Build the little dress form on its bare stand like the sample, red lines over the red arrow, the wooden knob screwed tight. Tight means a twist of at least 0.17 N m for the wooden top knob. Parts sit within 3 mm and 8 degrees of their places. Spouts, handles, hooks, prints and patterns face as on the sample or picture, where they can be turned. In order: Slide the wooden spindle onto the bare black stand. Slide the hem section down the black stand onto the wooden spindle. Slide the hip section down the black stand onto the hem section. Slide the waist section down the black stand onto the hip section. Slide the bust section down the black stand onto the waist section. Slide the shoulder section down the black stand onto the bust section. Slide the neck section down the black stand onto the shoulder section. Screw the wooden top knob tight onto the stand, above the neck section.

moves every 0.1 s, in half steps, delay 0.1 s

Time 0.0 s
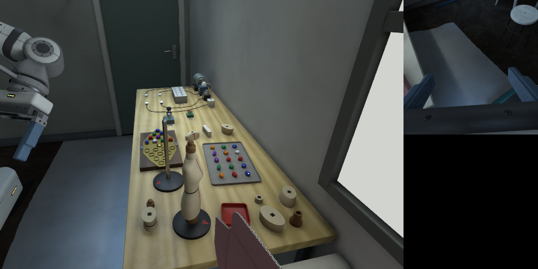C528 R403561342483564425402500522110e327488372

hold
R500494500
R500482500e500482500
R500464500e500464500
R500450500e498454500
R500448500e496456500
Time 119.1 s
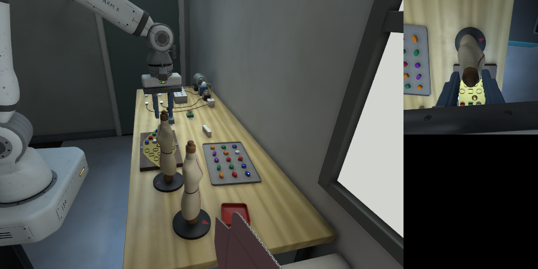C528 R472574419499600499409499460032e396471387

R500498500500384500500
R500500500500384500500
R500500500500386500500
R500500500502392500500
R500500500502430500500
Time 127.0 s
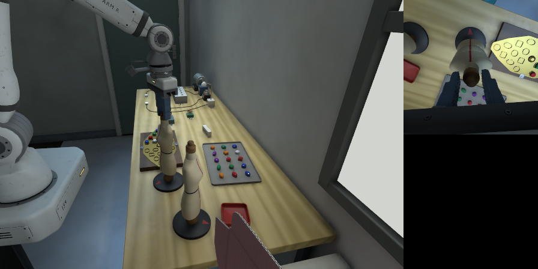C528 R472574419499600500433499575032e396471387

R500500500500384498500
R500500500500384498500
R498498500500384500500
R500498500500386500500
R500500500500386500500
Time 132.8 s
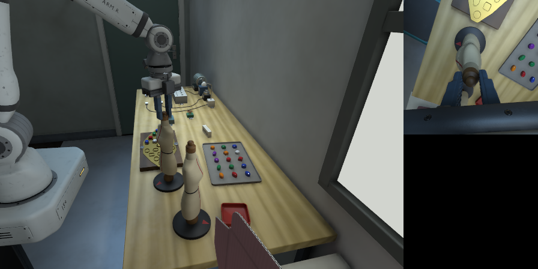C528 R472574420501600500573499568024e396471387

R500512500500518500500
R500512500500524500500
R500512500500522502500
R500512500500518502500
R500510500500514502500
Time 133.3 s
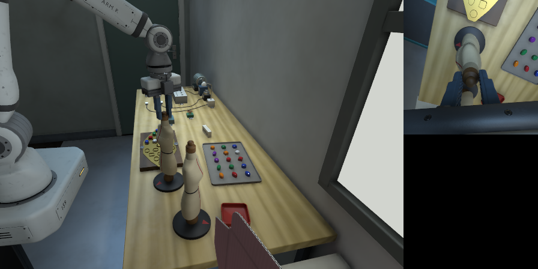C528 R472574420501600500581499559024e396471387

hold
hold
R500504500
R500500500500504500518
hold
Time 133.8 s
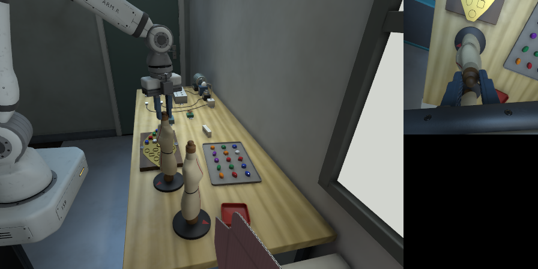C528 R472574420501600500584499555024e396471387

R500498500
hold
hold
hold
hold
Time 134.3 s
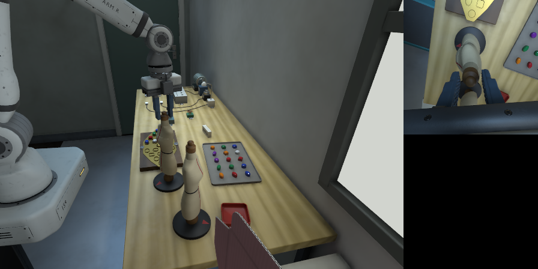C528 R472574420501600500584499554036e396471387

hold
R498496500500500500513
R498476500
R496454498500500498500
R492438495503500488500
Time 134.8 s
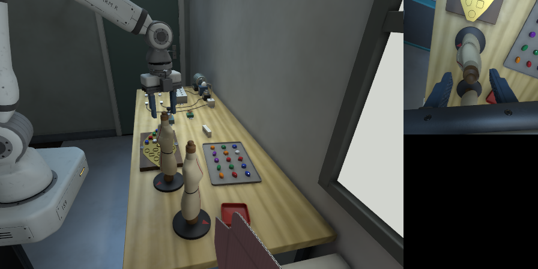C528 R472571420501600500584499554055e395471386

R486436495508500479500
R481442492511500473500
R479452490513500471500
R473464487513498469500
R467472485513498469500
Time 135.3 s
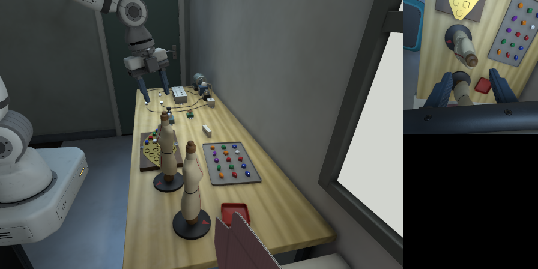C528 R468556418522597509582477553055e377469378

R461478484513498469500
R459486482513498471500
R457494482510498475500
R457498482508498481500
R473500489505500490500
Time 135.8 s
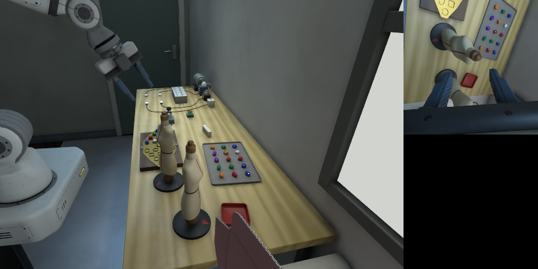C528 R458552413546587519571451550055e351472367

R490500495
R500502500500500500500
hold
hold
hold
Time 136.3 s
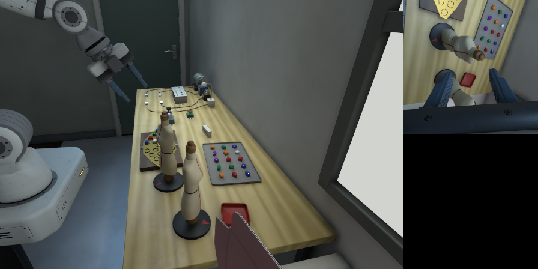C528 R455552412548585521570448550055e345475364

R502500500
R502498500
R502498500
hold
hold
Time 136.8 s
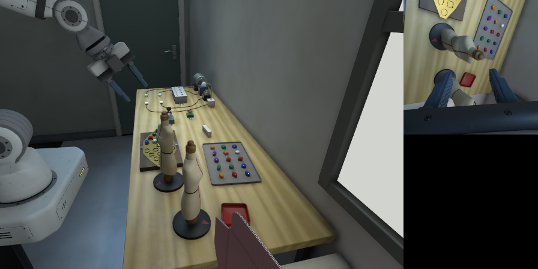C528 R455552412548585521570448550055e345475365

hold
hold
hold
hold
hold
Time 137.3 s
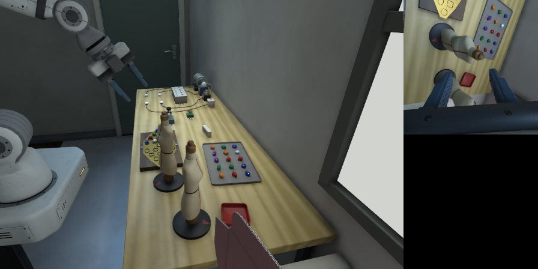C528 R455552412548585521570448550055e345475365

hold
hold
hold
hold
hold
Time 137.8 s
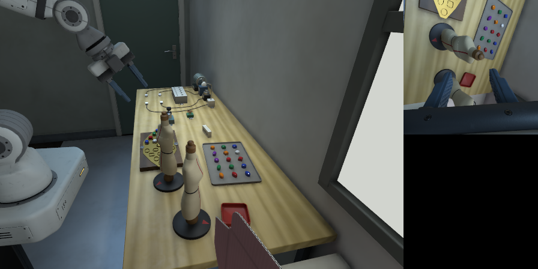C528 R455552412548585521570448550055e345475365

done
